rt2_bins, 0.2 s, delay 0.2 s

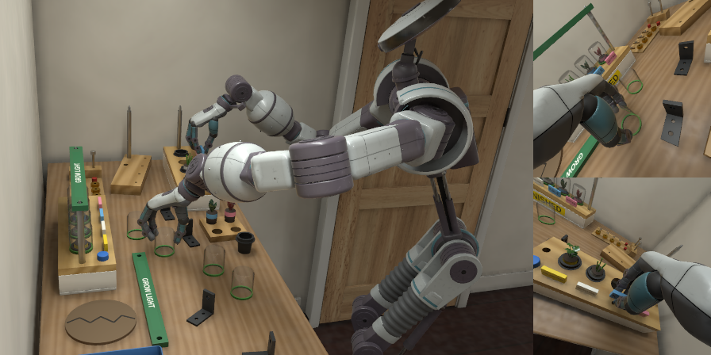R 746 -226 990, 2 3 -100, 94 33 3, 4, tips 21 45 153, 34 69 155, 9 71 155. L 723 295 917, 1 0 -100, -99 10 -1, 50, tips 21 -23 153, 34 -94 154, 9 -94 154. Base. Camera 326 1684 1732, 8 -92 -39, -99 -13 9

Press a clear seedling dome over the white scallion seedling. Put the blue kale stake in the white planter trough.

0 128 128 121 128 128 128 255 128 128 128 128 128 128 128 128 128 128 128 128 128 128 128 178 128 128 128 128 128 128 128 128 128 128 128 128
